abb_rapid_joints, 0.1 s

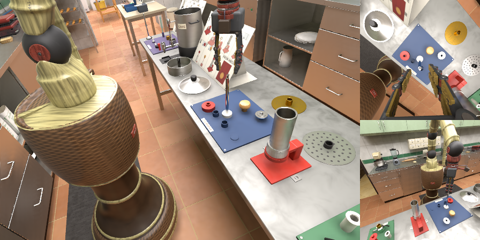R joints -9 11 29 92 0 47 120, 598 88 233, 0 0 -100, 93 -37 0, 52. Torso joints 259. Base. Camera 518 -597 584, -14 75 -65, 99 6 -14
MoveAbsJ [-8.9,11.2,29.4,91.5,0.0,46.8,120.4], vmax, fine, tool0;
g_MoveTo 52.3;
Set_torso [259.4];
Set_base [0.0,0.0,0.0];

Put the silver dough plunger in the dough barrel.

MoveAbsJ [-8.8,11.3,29.7,91.6,0.0,46.4,120.4], vmax, fine, tool0;
g_MoveTo 28.3;
